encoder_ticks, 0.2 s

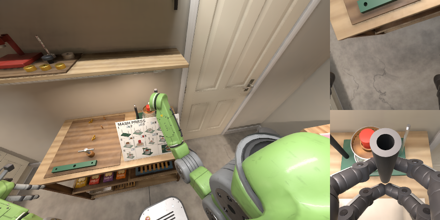R joints -9 -8 61 76 134 107 -110, 634 -169 1153, 66 -11 -74, -17 -99 0, 12, tips 19 -13 146, 18 15 146, -18 5 145, -18 -5 145. L joints 50 -5 62 65 136 140 140, 420 537 1078, 27 7 -96, -49 -85 -20, 126, tips 18 74 147, 18 -74 147, -18 -74 147, -18 74 147. Torso joints 828. Base. Head -21 46. Camera 106 -32 1677, 65 -25 -72, -36 -93 0
1949,1956,2743,2913,3568,3268,798,12,19,-13,146,18,15,146,-18,5,145,-18,-5,145,2618,1991,2758,2785,3598,3639,3636,126,18,74,147,18,-74,147,-18,-74,147,-18,74,147,828,0,0,2048,1809,2571

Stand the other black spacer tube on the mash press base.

1946,1960,2742,2909,3565,3268,800,0,18,1,140,19,-5,137,-18,-13,135,-18,13,135,2619,1997,2753,2780,3601,3636,3638,126,18,74,147,18,-74,147,-18,-74,147,-18,74,147,828,-9,-29,2050,1809,2571
